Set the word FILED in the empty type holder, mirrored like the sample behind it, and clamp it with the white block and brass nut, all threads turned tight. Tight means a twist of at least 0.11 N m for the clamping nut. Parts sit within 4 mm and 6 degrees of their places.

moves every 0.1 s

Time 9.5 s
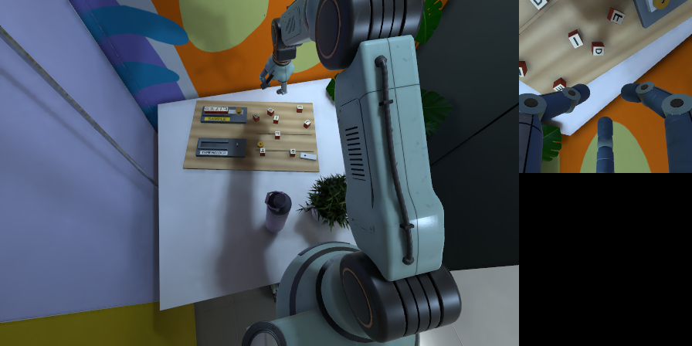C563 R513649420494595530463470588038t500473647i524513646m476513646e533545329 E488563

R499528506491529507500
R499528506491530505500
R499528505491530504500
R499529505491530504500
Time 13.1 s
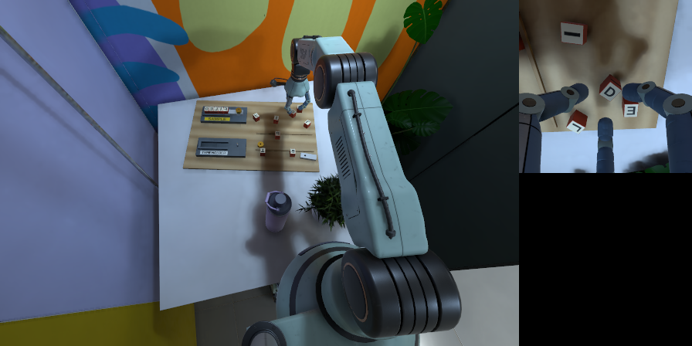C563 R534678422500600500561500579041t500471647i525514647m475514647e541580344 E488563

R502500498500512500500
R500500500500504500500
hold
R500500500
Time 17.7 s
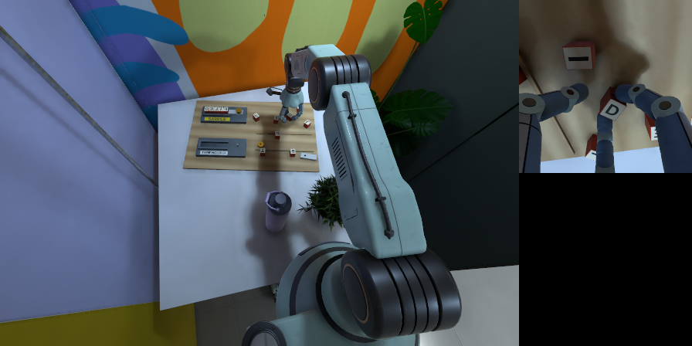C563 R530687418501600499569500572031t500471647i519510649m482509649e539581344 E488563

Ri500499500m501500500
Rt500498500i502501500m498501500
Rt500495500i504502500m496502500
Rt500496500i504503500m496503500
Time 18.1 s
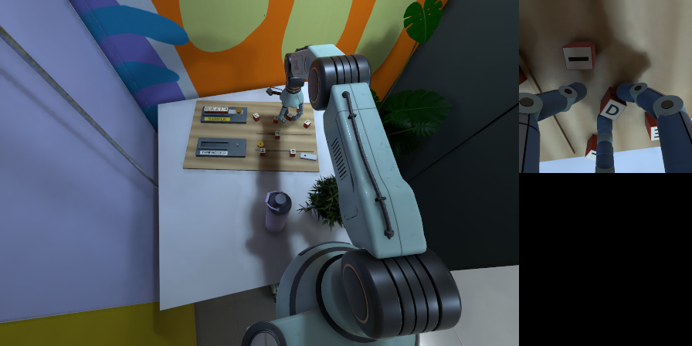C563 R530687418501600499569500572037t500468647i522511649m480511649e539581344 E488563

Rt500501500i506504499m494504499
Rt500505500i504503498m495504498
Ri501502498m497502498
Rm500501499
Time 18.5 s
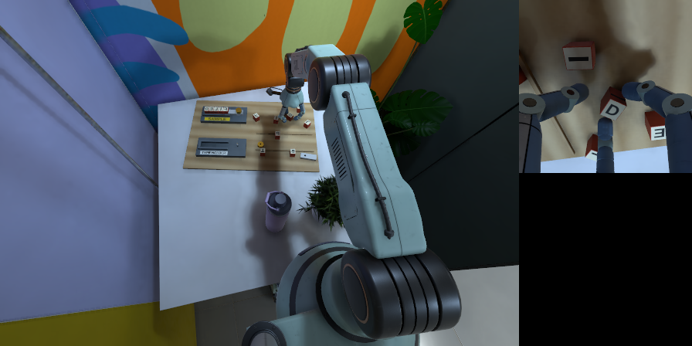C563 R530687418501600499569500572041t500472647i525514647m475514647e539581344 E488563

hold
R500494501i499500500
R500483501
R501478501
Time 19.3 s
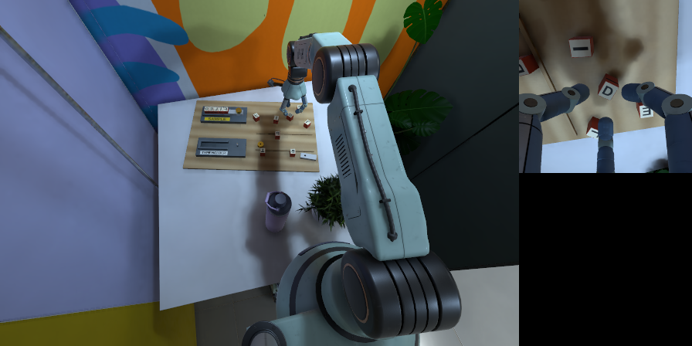C563 R531678419500600500570500571040t500472647i524514647m476514647e539575343 E488563

R500500500
hold
R500505500500499500500
R500515500501497500500
R500521499501496500500
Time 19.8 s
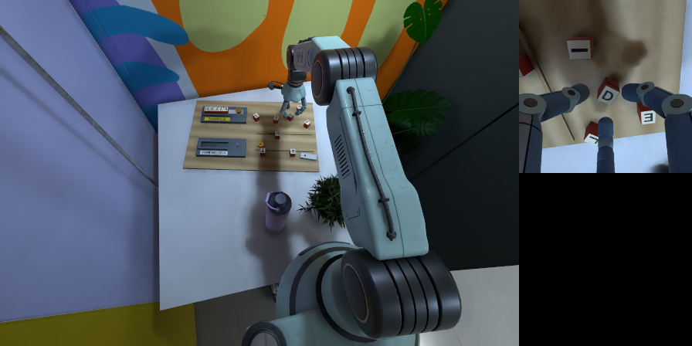C563 R531682419500600500568500573040t500472647i524514647m476514647e539577344 E488563

R500520499
R500514500
hold
R500501500
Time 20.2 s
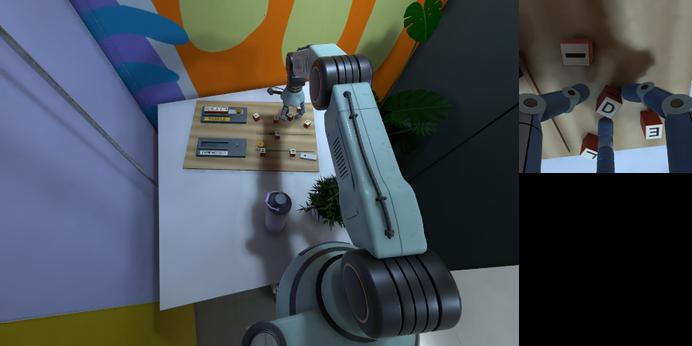C563 R531687419500600500567500574040t500472647i524514647m476514647e539581344 E488563

hold
hold
Rt500505500i495497500m505497500
hold
Rt500505500i495497500m505497500
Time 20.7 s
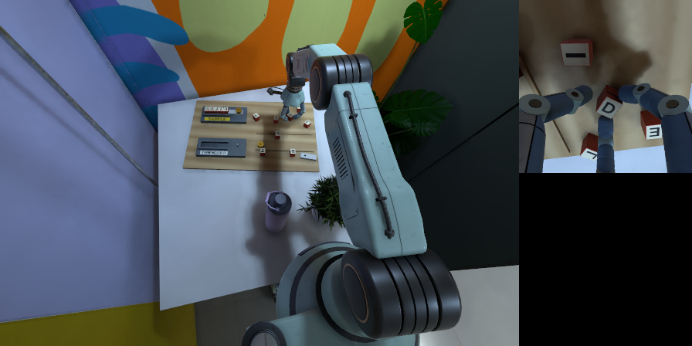C563 R531687419500600501567500574031t500477647i520512647m480512647e539581344 E488563

Rt500505500i495497500m505497500
Rt500505500i495497500m505497500
Rt500505500i499500499m501499499
Rt500505500
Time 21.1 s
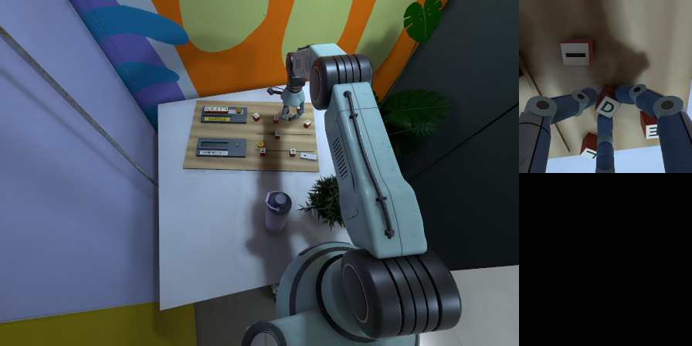C563 R531687419500600501567500574024t500483647i519510647m481510647e539581344 E488563

Rt500505500
Rt500505500
Rt500505500
Rt500505500
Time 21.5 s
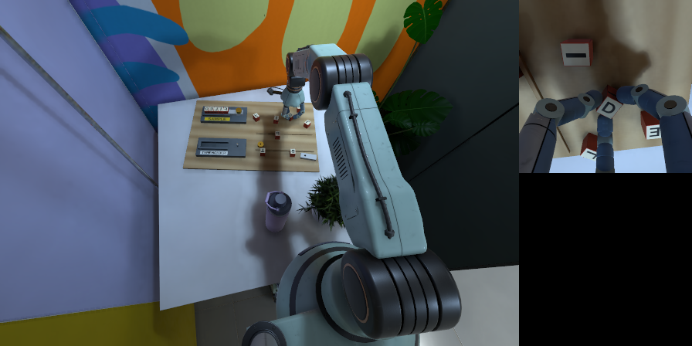C563 R531687418500600501567500574021t500488647i519511647m481511647e539581344 E488563

Rt500503498i495497498m506497498
Rt500505496i489493495m511494495
Rt500508494i485491492m516492492
R500495500i486493493m514493493
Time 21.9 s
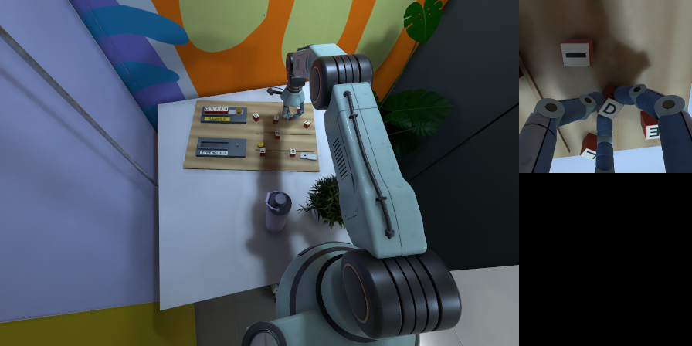C563 R531687418500600500567500574016t500490645i518509646m483509646e539581344 E488563

R500485500t500507496
R497474499500497500500i486495494m514494494
R492466497500493500500t500507497
R479471491500484500500m514495494
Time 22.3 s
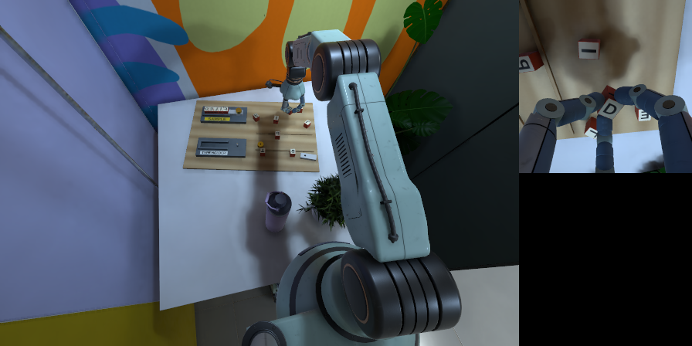C563 R529677418500600501563500577016t500490645i518509646m483509646e538572342 E488563

R460485483501470500500
R448497477501460500500
R443500475502457500500
R444500475502457500500
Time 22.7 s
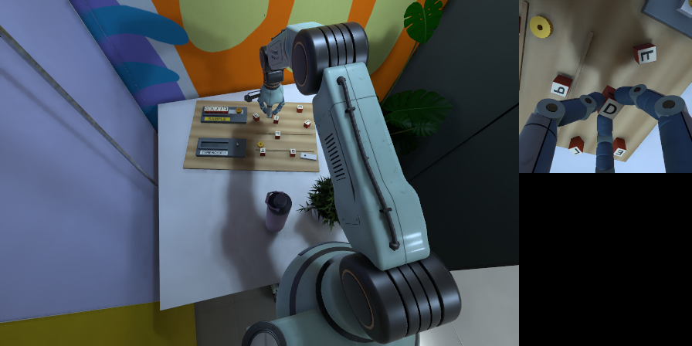C563 R506673407499600504507496600016t500491645i518509646m483509646e528563337 E488563

R445500475502457500500
R444500475502457500500
R444500476502457499500
R444500476502457499500i485495493m514495493
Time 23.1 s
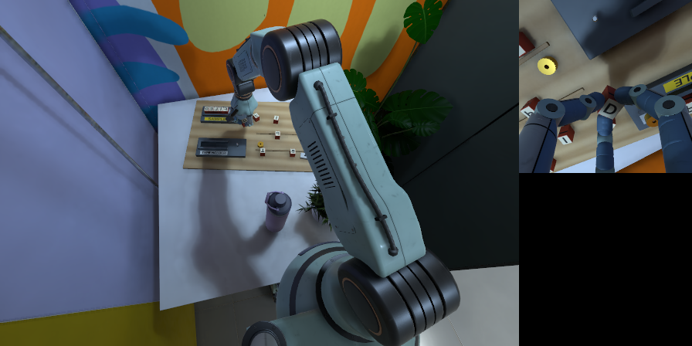C563 R481673396498600506444493583016t500491645i518509646m483509646e515559331 E488563

R445500475502457499500
R446500476503457498500
R445500476503458498500
R447502477503460498500
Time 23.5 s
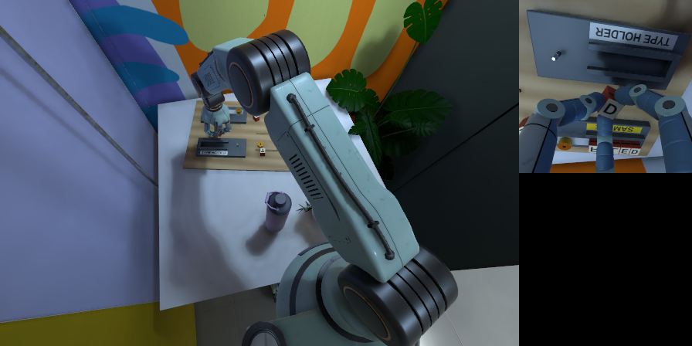C563 R457673385496600509406493532016t500491645i517510646m483509646e502560325 E488563

R453504480503464498500
R467509485502474499500
R484514493501488500500
R497513498500497500500
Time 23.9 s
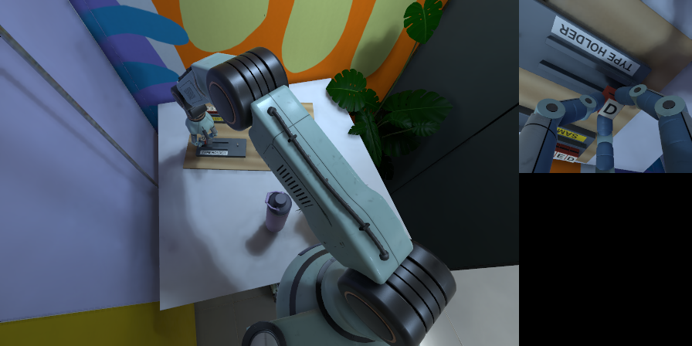C563 R446677380495599510400495502016t500491645i517510646m483509646e495564321 E488563

R500507500t500506497i484496493m515496493
hold
hold
R501500500
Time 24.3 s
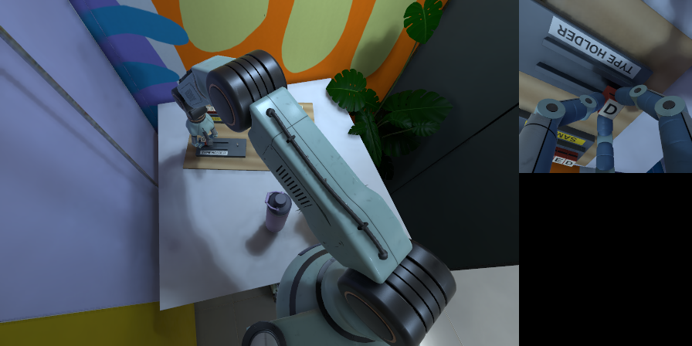C563 R445679380495599510400495502016t500491645i517510646m483509646e494566322 E488563

hold
R500500500
R498503499501499500500
R497505499501498501500
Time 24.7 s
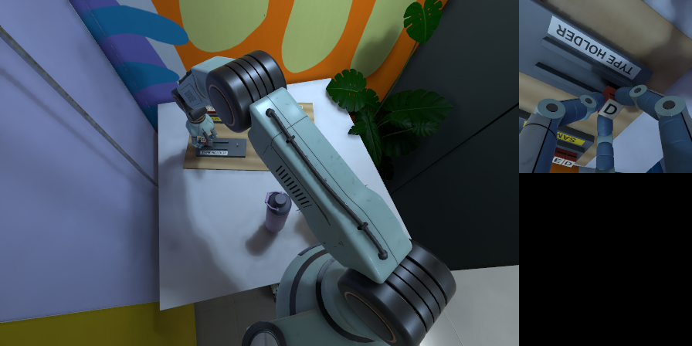C563 R445679380495599511400495501016t500491645i517510646m483509646e494566322 E488563

R498505499501498501500t500505498i485495493m516496493
R499503500
R500503499
R500503498i485496493
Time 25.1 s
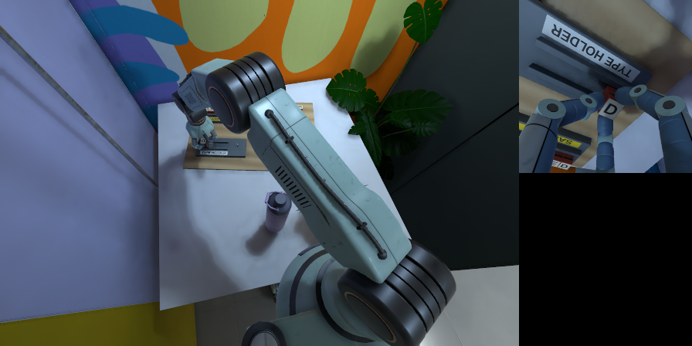C563 R445681380494599511400494499016t500491645i517510646m483510646e494567322 E488563

R500503499497500500500
R500503501494500500500
R500505503493500500500t500504498i484495493
R500505503494500500500
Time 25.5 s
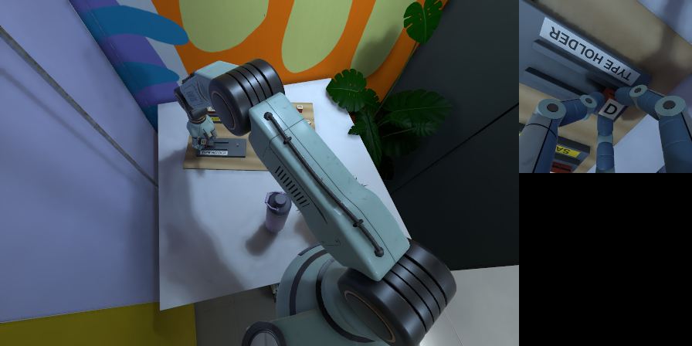C563 R445683380494600503400494500016t500491645i517510646m483510646e494571323 E488563

R498503502496500500500i485496493
R496502501
R495501500m516496493
R496501500
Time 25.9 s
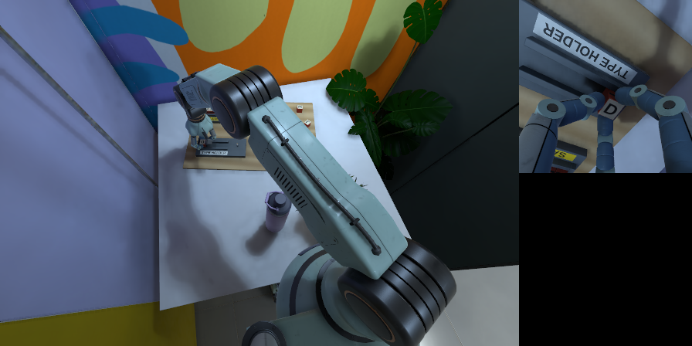C563 R443683380494600501400494500017t500491645i517510646m483509646e493575324 E488563

hold
Ri484496493
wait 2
Rt500502499i492498497m508498497
Rt500501500i499500500m501500500
Rt500498500i502501500m498501500
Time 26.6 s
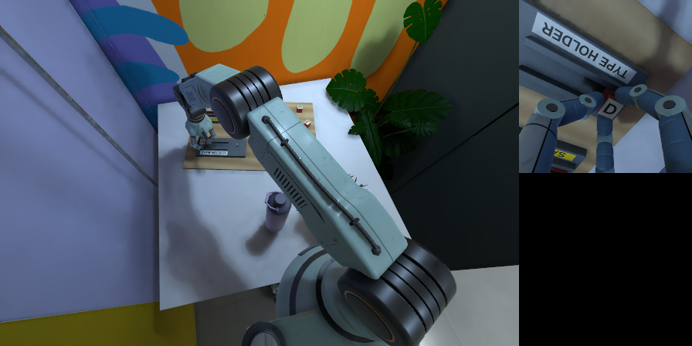C563 R443683380494600501400494500018t500490646i518510646m482509646e493575324 E488563

Rt500496500i503502500m497503500
Rt500484500i509506500m491506500
Rt500483500i509506500m491507500
Rt500489500i505503500m496503500
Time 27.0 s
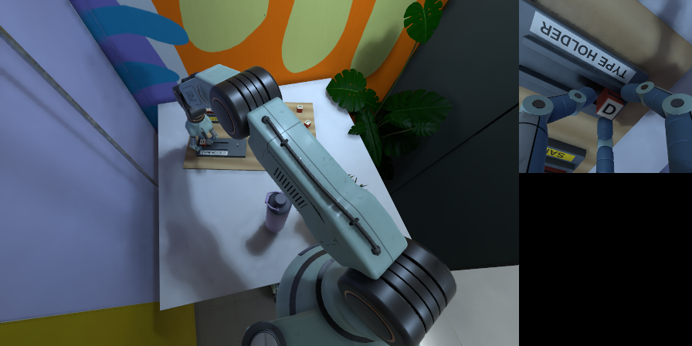C563 R443684380494600501400494500033t500480646i524513646m477513646e493575324 E488563

Ri498499500m501500500
hold
R500499500
R500494500
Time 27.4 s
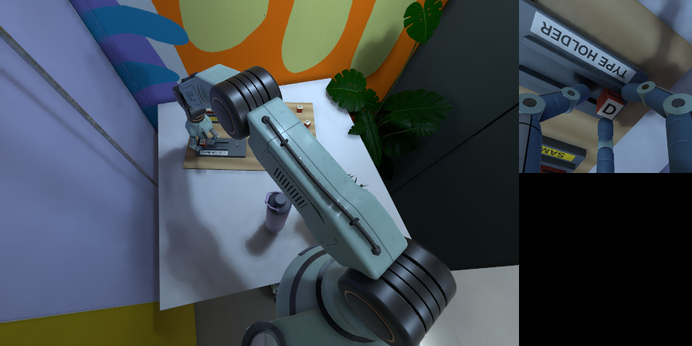C563 R443684380494600501400494500039t500473646i524514646m476514646e493575324 E488563

R500486500
R509481505500496500500
R524482513501490499500t500500501
R539488519501485499500
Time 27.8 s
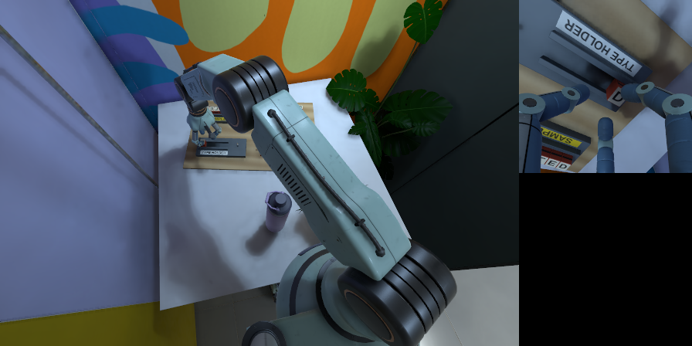C563 R448677383495600501400495493039t500473646i524513646m476514646e497569325 E488563

R548494524501481499500
R552499526502479498500
R553501526502478498500
R553500526502478498500
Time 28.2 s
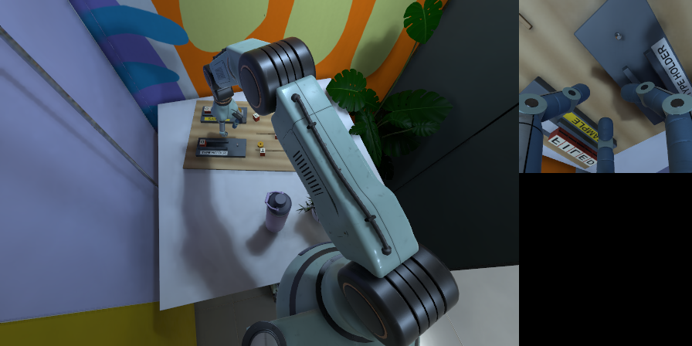C563 R469676394496600503407497463039t500473647i524513646m476514646e508565330 E488563

R553499526501478497500
R553499526501478497500
R553500526501478497500
R553501526501478497500
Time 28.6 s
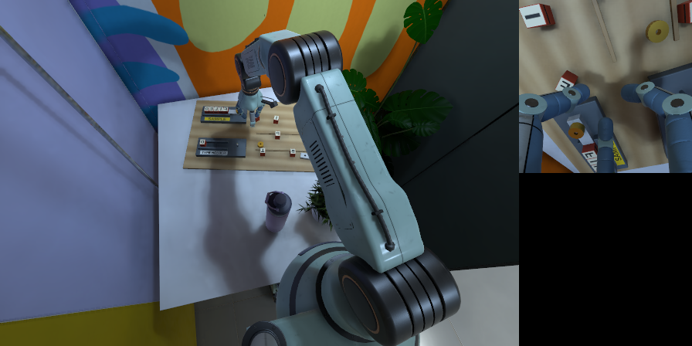C563 R493675406499600504424501435039t500473647i524513646m476514646e519566336 E488563

R552500526501479498500
R552500526501479498500
R552500526501478497500
R553501526501478497500
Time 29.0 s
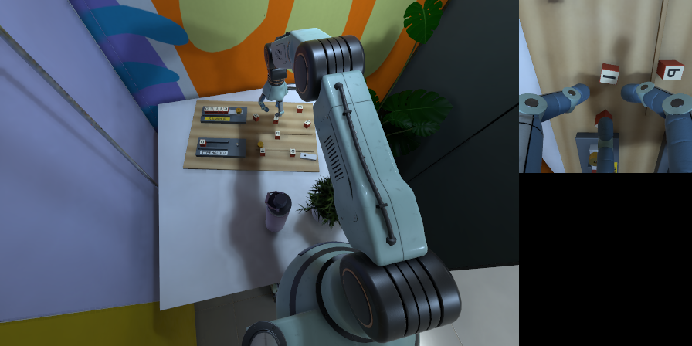C563 R516675417501600505450505414039t500473647i524513646m476514646e531571341 E488563

R552501526501478497500
R549500525501480497500
R545500522501482498500
R535503517500486498500
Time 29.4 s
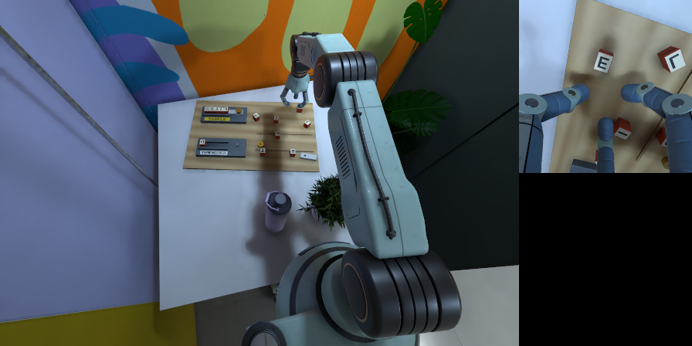C563 R537675428503600507478507403039t500473647i524513646m476514646e542580344 E488563

R521507510500491498500
R510507505
R503503502501498500500
hold
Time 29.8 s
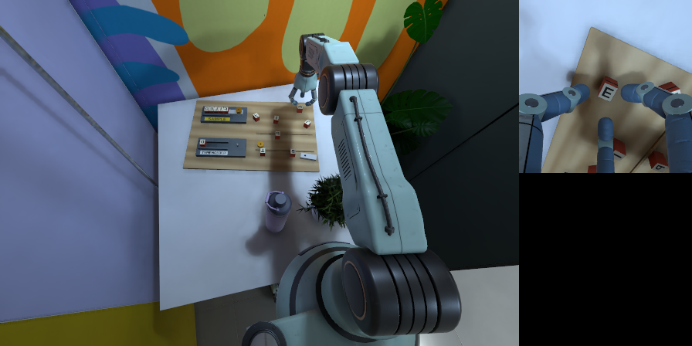C563 R544678431504600507487507401039t500473647i524513646m476514646e545586345 E488563

hold
R498510500500501499500
R497520501
R498523501
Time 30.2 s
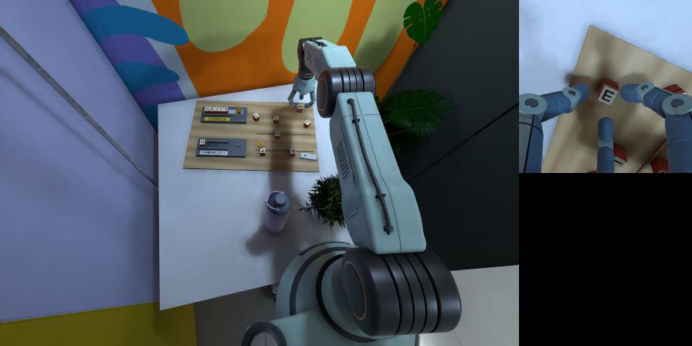C563 R543682431504600507486507401039t500473647i524513646m476514646e545590346 E488563

R500518501
R500511500
R500504500
hold
hold
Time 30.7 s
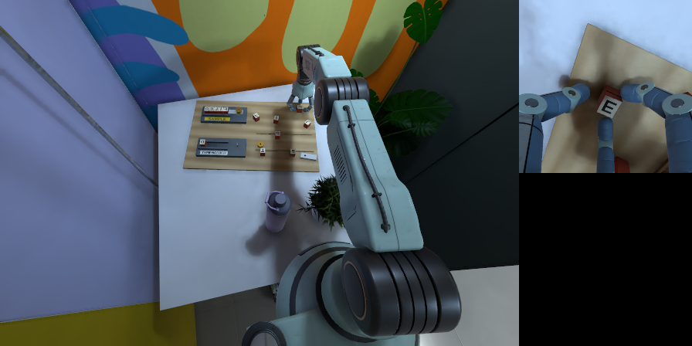C563 R543687432504600507486508401039t500473647i524513646m476514646e545595346 E488563

Rt500506500i497498501m503498501
hold
Rt500506499i496498500m504498500
Rt500506500i495497500m505497500
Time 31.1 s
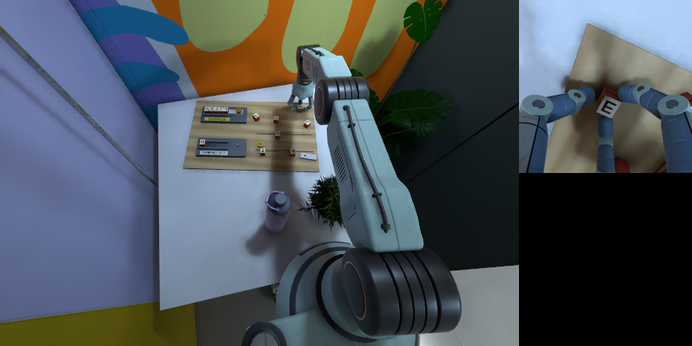C563 R543687432504600507486508401029t500479647i520511647m479512647e545595346 E488563

Rt500505500i495497500m505497500
Rt500505500i495497500m505497500
Rt500506500i500500499m501500500
Rt500505500i500501499m500500499
